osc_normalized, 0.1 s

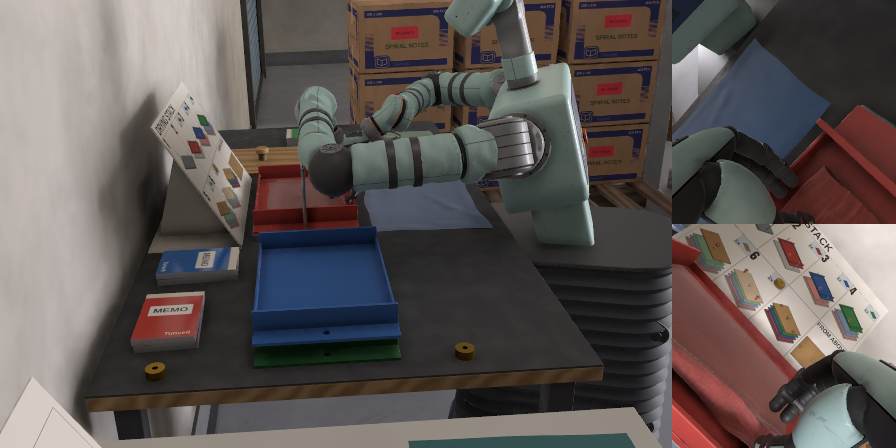R 527 -84 874, 32 13 -94, 88 32 34, 21, tips 12 23 105, 18 56 105, 4 56 105. L 466 79 876, 25 9 -96, 91 33 27, 23, tips 12 -22 105, 18 -57 105, 3 -58 105. Base. Camera 39 1508 1444, 27 -88 -39, -96 -28 -3

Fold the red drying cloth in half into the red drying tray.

[-0.010, -0.006, 0.042, 0.000, 0.000, 0.000, 0.35, 0.000, -0.022, 0.000, 0.000, 0.022, 0.000, 0.000, 0.016, 0.000, -0.014, -0.010, 0.034, 0.000, 0.000, 0.000, 0.31, 0.000, 0.014, 0.000, 0.000, -0.008, 0.000, 0.000, -0.007, 0.000, 0.000, 0.000, 0.000]
